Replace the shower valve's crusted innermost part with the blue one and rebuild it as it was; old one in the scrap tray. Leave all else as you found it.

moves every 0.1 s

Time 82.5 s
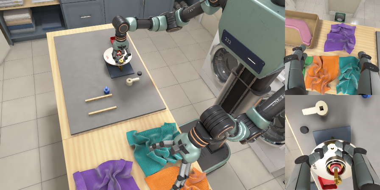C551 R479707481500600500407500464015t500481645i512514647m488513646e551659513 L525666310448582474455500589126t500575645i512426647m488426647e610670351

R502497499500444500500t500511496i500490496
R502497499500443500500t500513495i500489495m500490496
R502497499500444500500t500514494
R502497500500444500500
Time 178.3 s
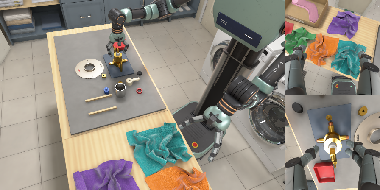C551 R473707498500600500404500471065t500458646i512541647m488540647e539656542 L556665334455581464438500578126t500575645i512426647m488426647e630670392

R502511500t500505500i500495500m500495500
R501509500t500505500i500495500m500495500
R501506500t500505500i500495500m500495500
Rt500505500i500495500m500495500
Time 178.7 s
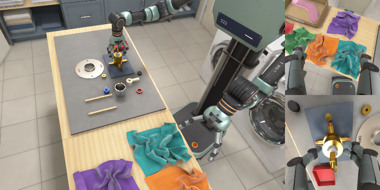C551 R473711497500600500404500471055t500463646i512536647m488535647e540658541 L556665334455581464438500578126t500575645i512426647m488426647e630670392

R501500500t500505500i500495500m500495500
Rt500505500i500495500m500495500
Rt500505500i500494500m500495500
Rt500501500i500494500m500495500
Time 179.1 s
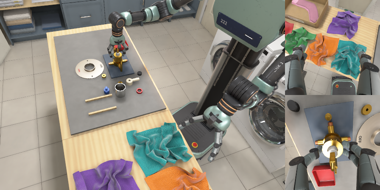C551 R473711498500600500404500471046t500468646i512531647m488530647e540658540 L557665334455581464438500578126t500575645i512426647m488426647e630670392

Ri500494500m500499500
Rt500510497i500493498m500493498
R502499500500498500500t500527491i500482494m500481494
R502499500500495500500t500541481i500470488m500470489
R502498500500489500500t500543478i500467486m500467487
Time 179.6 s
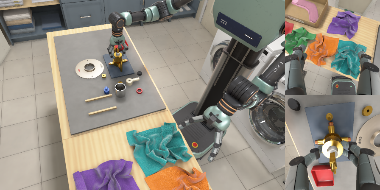C551 R473711498500600500406500467041t500470645i512528646m488528646e540658540 L556665334455581464438500578126t500575645i512426647m488426647e630670392

R501497500500481500500t500543478i500466486m500466487
R501497500500467500500
R501497500500453500500
R501497500500446500500
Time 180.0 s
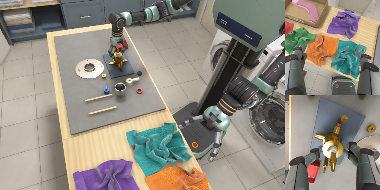C551 R473711498500600500434500425040t500471645i512528646m488528646e540658541 L556665334455582464438500578126t500575645i512426647m488426647e630670392

R501496500500445500500
R501496499500445500500
R501496499500446500500
R502496499500445500500
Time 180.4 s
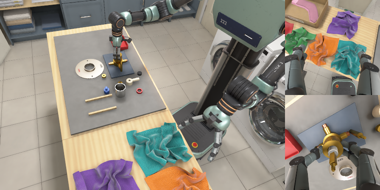C551 R473711498500600500495500400040t500471645i512528646m488528646e540658541 L556665334455582464438500578126t500575645i512426647m488426647e630670392

R502496499500446501500
R502496499500447501500
R502495499500446500500
R502495499501445500500
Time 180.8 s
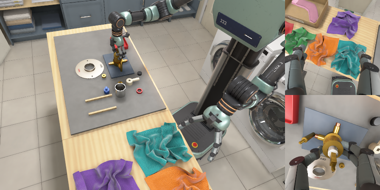C551 R473711498500600500566500425040t500471645i512528646m488528646e540657541 L556665334455582464438500578126t500575645i512426647m488426647e630670392

R502495499501446500500
R502495499500447500500
R502495499500446500500
R503494500500446501500
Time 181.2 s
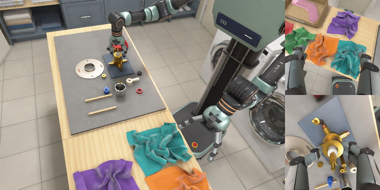C551 R473711498500600500600500502040t500471645i512528646m488528646e540658540 L556665334455582464438500578126t500575645i512426647m488426647e630670392

R503494500500448501500
R503495500500468500500
R502494500500487500500
hold
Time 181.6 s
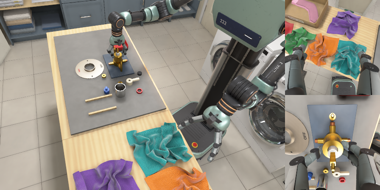C551 R473711498500600500592500539040t500471645i512528646m488528646e540658541 L556666334455582464438500578126t500575645i512426647m488426647e630670392

hold
R503496500500502501500t500533486i500474491m500474491
R503498500500504501500t500512497i500491498m500491498
R503498500500513500500t500499500i500501500m500501500
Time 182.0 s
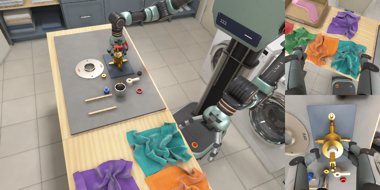C551 R473711498500600500593500536042t500469645i512528647m488528646e540658541 L556665334455581464438500578126t500575645i512426647m488426647e630670392

R502498500500524500500t500498500i500502500m500502500
R502498500500538500500t500498500i500503500m500503500
R502499500500550500500t500497500i500504500m500504500
R502499500500555500500t500495500i500506500m500506500
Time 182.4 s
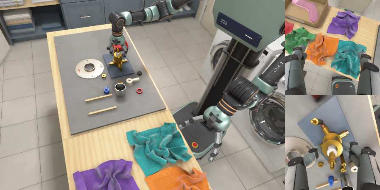C551 R473711497500600500598500479049t500466645i512532647m488532646e540658541 L557666334455582464438500578126t500575645i512426647m488426647e630670392

R501499500500556500500t500495500
R501499500500557500500t500497500
R501499501500557500500t500500501
R502499500500557500500t500501500
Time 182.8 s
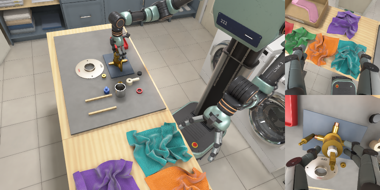C551 R473711498500600500553500415057t500462645i512536647m488536646e540658541 L556666334455582464438500578126t500575645i512426647m488426647e630670392

R502499500500557500500t500501500
R502499500500557500500
R501498500500557500500
R501498500500556500500
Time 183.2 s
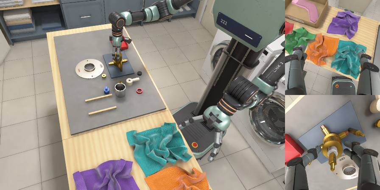C551 R473711497500600500476500403056t500463645i512536647m488536646e540658541 L556665334455581464438500578126t500575645i512426647m488426647e630670392

R501498500500556500500
R501499501500557500500
R501499501500557500500
R502499500500557500500
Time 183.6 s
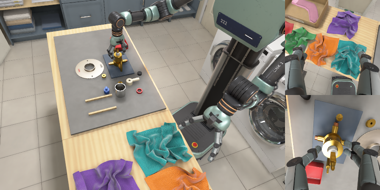C551 R473711498500600500413500451056t500463645i512536647m488536646e540657541 L556665334455581464438500578126t500575645i512426647m488426647e630670392

R502498500500556500500
R501498500501555500500
R501498500501555500500
R501499500500556501500
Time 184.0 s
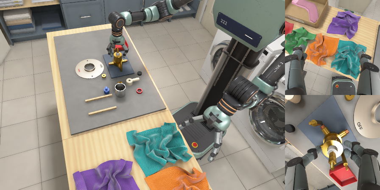C551 R473711498501600500402500518056t500463645i512536647m488536646e540658540 L557665334455581464438500578126t500575645i512426647m488426647e630670392

R502499500500556501500
R502499500500556500500
R501498500500557500500
R501498500500556500500
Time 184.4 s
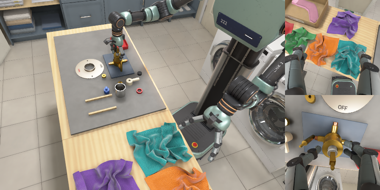C551 R473711498500600500445500584056t500463645i512536647m488536646e540658540 L557665334455581464438500578126t500575645i512426647m488426647e630670392

R501499500500556501500
R502499500500557501500
R502499500500556500500
R501498500500556500500
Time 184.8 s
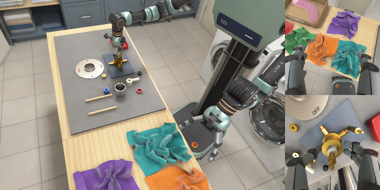C551 R473711498500600500531500595056t500463645i512536647m488536646e540658541 L557665334455581464438500578126t500575645i512426647m488426647e630670392

R501498500500553500500
R501499500500534500500
R502499500500514500500
hold
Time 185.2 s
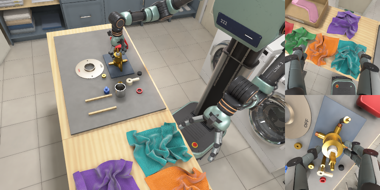C551 R473711497500600500567500575056t500463645i512536647m488536646e540658540 L556666334455582464438500578126t500575645i512426647m488426647e630670392

hold
Rt500504500i500496500m500496500
R500499500500499500500t500505500i500495500m500495500
R500499500500498500500i500495500
Rt500505500i500495500m500495500
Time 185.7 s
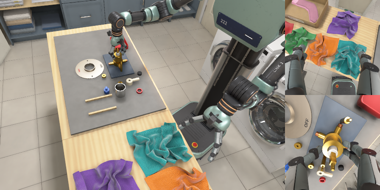C551 R473711497500600500565500576048t500467645i512532647m488532646e540658540 L556665334455581464438500578126t500575645i512426647m488426647e630670392

R502498500500497501500t500505500i500495500m500495500
R502498500500495501500t500499500i500495500m500495500
R501498501500489500500t500505499i500496499m500496499
R501498501500481500500t500517495i500488497m500489497
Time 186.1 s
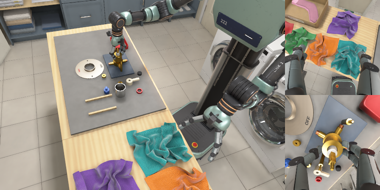C551 R473711498500600500559500581046t500467646i512530647m488529647e540658541 L557665334455581464438500578126t500575645i512426647m488426647e630670392

R501498500500466500500t500528491i500481495m500482495
R501498500500453500500t500530489i500480494m500480494
R502498500500445500500i500479494m500479494
R502498500500444500500
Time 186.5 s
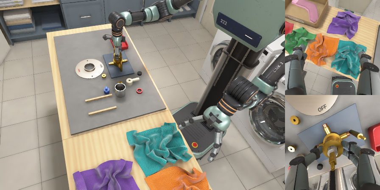C551 R473711497500600500493500600041t500470645i512528646m488529646e540658540 L556666334455582464438500578126t500575645i512426647m488426647e630670392

R502498501500443500500i500478494
R501497501500443500500
R501497501500444500500
R501497501500442500500
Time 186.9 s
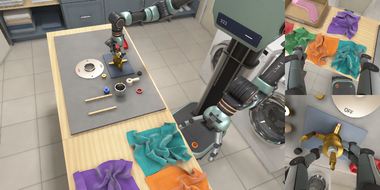C551 R473711497500600500430500571041t500470645i512528646m488528646e540658540 L556666334455582464438500578126t500575645i512426647m488426647e630670392

R501497501500443500500
R501497500500444500500
R501497500500444500500
R501497500500443500500
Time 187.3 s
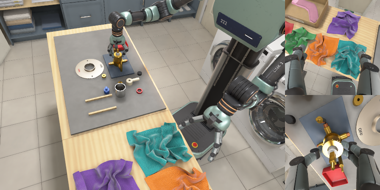C551 R473711497500600500401500489041t500470645i512528646m488528646e540658540 L556665334455581464438500578126t500575645i512426647m488426647e630670392

R501497500500443500500
R501497500500443500500
R500497500500444500500
R500496500500443500500
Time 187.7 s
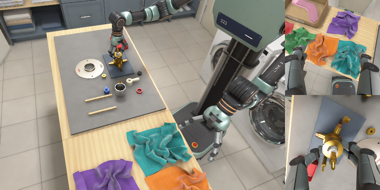C551 R473711498500600500432500427041t500470645i512528646m488528646e540658541 L556665334455581464438500578126t500575645i512426647m488426647e630670392

R501496500500443500500
R501496500500443500500
R501496500500443500500
R501496499500443500500
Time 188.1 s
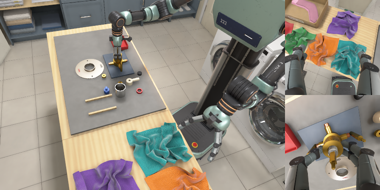C551 R473711498500600500506500400041t500470645i512528647m488529646e540657541 L556665334455582464438500578126t500575645i512426647m488426647e630670392

R501496499500444501500
R501496499500443501500
R501496499501444501500
R501496499501444500500
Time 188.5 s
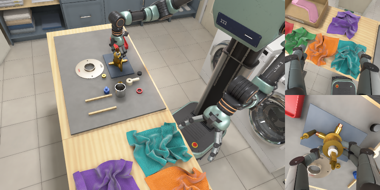C551 R473711498500600500582500443041t500470645i512528647m488529646e540657541 L556665334455581464438500578126t500575645i512426647m488426647e630670392

R502496499500443500500
R502495499500443500500
R502495500500444501500
R502495500500446501500
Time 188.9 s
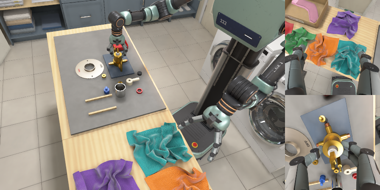C551 R473710498500600500598500520041t500470645i512528647m488529646e540657541 L556666334455582464438500578126t500575645i512426647m488426647e630670392

R502495500500465501500
hold
R502496500500498500500
hold
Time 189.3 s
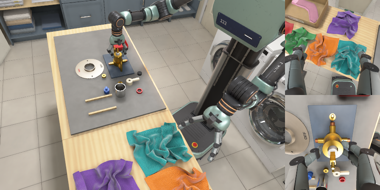C551 R473710498500600500592500539041t500470645i512528647m488529646e540657541 L556666334455582464438500578126t500575645i512426647m488426647e630670392

hold
R502497500500501501500t500522493i500483495m500484496
R502499500500504501500t500508498i500494499m500494499
R502499500500513501500t500499500i500501500m500501500
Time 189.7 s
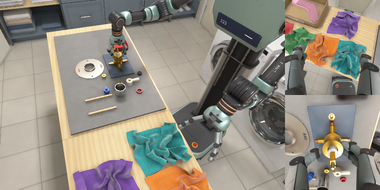C551 R473710498500600500593500536043t500469645i512529647m488529646e540657541 L557665334455581464438500578126t500575645i512426647m488426647e630670392

R502499500500523500500t500498500i500502500m500502500
R502499500500538500500t500497500i500503500m500503500
R501499500500549500500t500497500i500504500m500504500
R502499500500556500500t500495500i500506500m500505500
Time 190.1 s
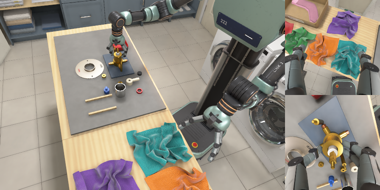C551 R473710498500600500598500479050t500466645i512532647m488533646e540657541 L556666334455582464438500578126t500575645i512426647m488426647e630670392

R502499500500556500500t500497500i500505500
R502499500500556500500t500498500i500503500
R501499500500557500500
R501498500500555500500
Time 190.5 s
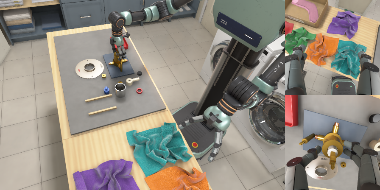C551 R473711498500600500561500421056t500463645i512536647m488536646e540658540 L557665334455581464438500578126t500575645i512426647m488426647e630670392

R501498500500556501500
R502498500500556501500
R502499500500556500500
R501499500500557500500
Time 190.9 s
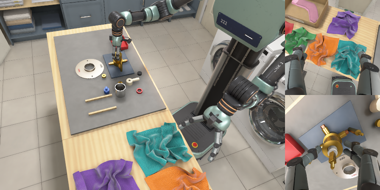C551 R473710497500600500485500401056t500463645i512536647m488536646e540658541 L557665334455581464438500578126t500575645i512426647m488426647e630670392

R501499500500556500500
R501499500500556500500
R502498501500557500500
R502498500500556501500
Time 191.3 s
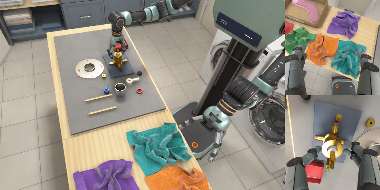C551 R473710498500600500413501451056t500463645i512536647m488536646e540657540 L556666334455582464438500578126t500575645i512426647m488426647e630670392

R502499500500555501500
R501499500499556500500
R501499500499557500500
R501498500500556500500
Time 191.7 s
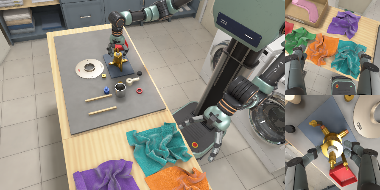C551 R473711497500600500404500528056t500463645i512536647m488536646e540657541 L556665334455581464438500578126t500575645i512426647m488426647e630670392

R501498500500556500500
R501498500500557500500
R501499501500556500500
R502499500500555500500
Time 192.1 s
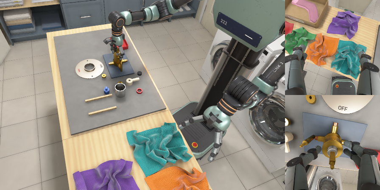C551 R473711498500600500454500589056t500463645i512536647m488536646e540657541 L556665334455581464438500578126t500575645i512426647m488426647e630670392

R502499500500556500500
R501498500500556500500
R501498500501557500500
R501498500501556500500
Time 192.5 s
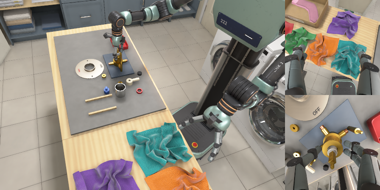C551 R473710497500600500531500595056t500463645i512536647m488536646e540657541 L557665334455581464438500578126t500575645i512426647m488426647e630670392

R502499500500552500500
R502499500500534501500
R501499500500514501500
hold
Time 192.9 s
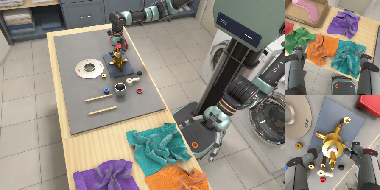C551 R473711498500600500566500575056t500463645i512536647m488536646e540657541 L557665334455581464438500578126t500575645i512426647m488426647e630670392

hold
R502498500500499500500t500504500i500496500m500496500
Rt500505500i500495500m500495500
R502499500500498500500i500495500
Rt500505500i500495500m500495500
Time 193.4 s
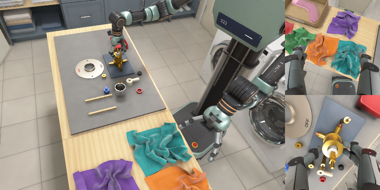C551 R473710497500600500565500576048t500467645i512532647m488532647e540657541 L556665334455581464438500578126t500575645i512426647m488426647e630670392

R501499500500497500500t500499500i500495500m500495500
R501498500500495500500t500499500i500495500m500495500
R502498500500489500500t500506499i500496499m500497499
R501498500500481500500t500518496i500488497m500489498
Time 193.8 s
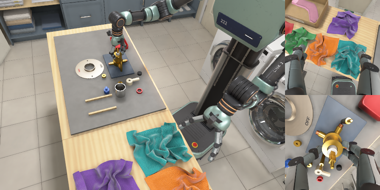C551 R473710497500600500561500579046t500466645i512530647m488529647e540657541 L557665334455581464438500578126t500575645i512426647m488426647e630670392

R501498500500466500500t500528491i500481494m500482495
R501498500500452500500t500529489i500478493m500480494
R501498500500445500500t500529489i500477493m500478493
R501498501500444500500
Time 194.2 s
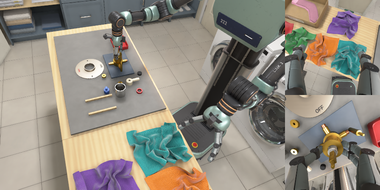C551 R473710497500600500503500600041t500470645i512529647m488528646e540657541 L556666334455582464438500578126t500575645i512426647m488426647e630670392

R501498501500443500500
R501498500500443500500
R501498500500443500500
R501497500499444500500
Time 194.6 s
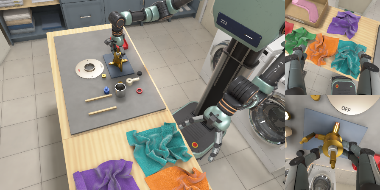C551 R473710498500600501429500570041t500470645i512529647m488528646e540658540 L557665334455581464438500578126t500575645i512426647m488426647e630670392

R501497500499444500500
R501497500499443500500
R501497499500443500500
R501497499500443500500
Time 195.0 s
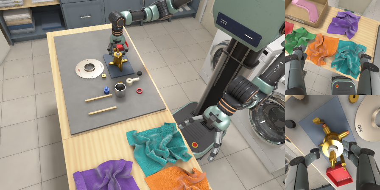C551 R473710498500600500400500499041t500470645i512529647m488528646e540657541 L556665334455582464438500578126t500575645i512426647m488426647e630670392

R501497499500443500500
R501497499500443500500
R501497499500443500500
R502497499500442500500
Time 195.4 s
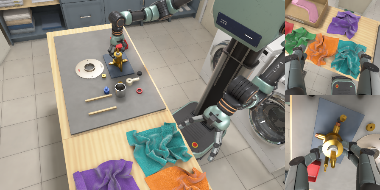C551 R473710498500600500425500434041t500470645i512529647m488528646e540657541 L556665334455581464438500578126t500575645i512426647m488426647e630670392

R502496499500444500500
R502496499500444500500
R502496499500444500500
R502496499500444500500
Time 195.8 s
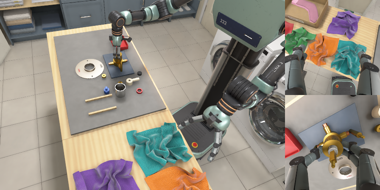C551 R473710498500600500507500400041t500470645i512529647m488528646e540657541 L556665334455582464438500578126t500575645i512426647m488426647e630670392

R502496499500444500500
R503496499500444500500
R503496499500444500500
R503496499501443500500
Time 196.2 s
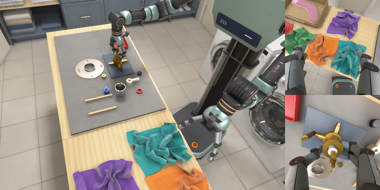C551 R473710498500600500569500428041t500470645i512529647m488528646e540657541 L556665334455582464438500578126t500575645i512426647m488426647e630670392

R503496500501443500500
R503496500500443500500
R502495500500443500500
R502495500500448501500
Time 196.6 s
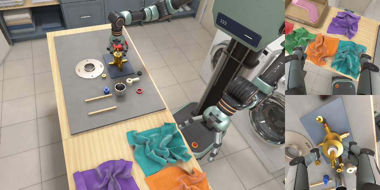C551 R473710497501600500600499501041t500470645i512529647m488528646e539657541 L556666334455582464438500578126t500575645i512426647m488426647e630670392

R502496500500467501500
R502496501500487500500
hold
hold
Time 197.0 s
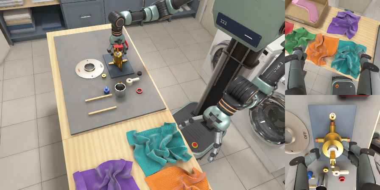C551 R473710497501600500592499540041t500470645i512529647m488528646e539657541 L556666334455582464438500578126t500575645i512426647m488426647e630670392

R502497500500501501500t500522493i500482495m500483495
R502499500500504501500t500507499i500494499m500494499
R502499501500513500500t500499500i500501500m500501500
R502499501500524500500t500498500i500502500m500502500
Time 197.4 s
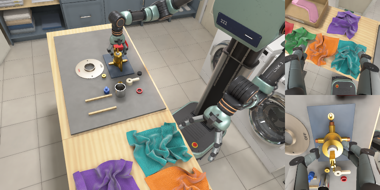C551 R473710497500600500593500536043t500469645i512529647m488529646e540657541 L557665334455581464438500578126t500575645i512426647m488426647e630670392

R502499500500538500500t500498500i500504500m500504500
R501499500500549500500t500497500i500504500m500504500
R502499500500555500500t500495500i500505500m500506500
R502499500500556500500t500496500m500504500
